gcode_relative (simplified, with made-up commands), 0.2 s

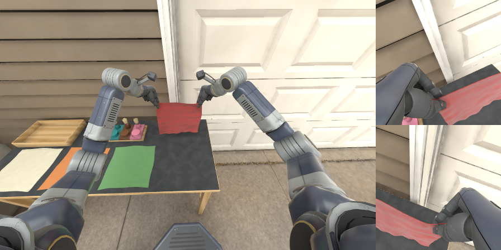R 629 -76 292, 0 40 -92, 100 0 0, 0, tips 9 41 125, 17 49 125, 6 45 63, -10 43 56, -22 42 51. L 632 127 291, 0 -33 -94, -100 2 -1, 0, tips 14 -40 125, 17 -51 125, 6 -45 63, -10 -43 56, -22 -42 51. Base. Camera 116 -3 672, 69 -3 -72, -4 -100 0

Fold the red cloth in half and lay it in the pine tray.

T1 G91 G1 X-14.2 Y18.7 Z0.9 A-1.1 B0.0 C0.4 S0.0
T2 G91 G1 X-15.4 Y17.7 Z0.8 A1.0 B0.1 C-0.4 S0.0
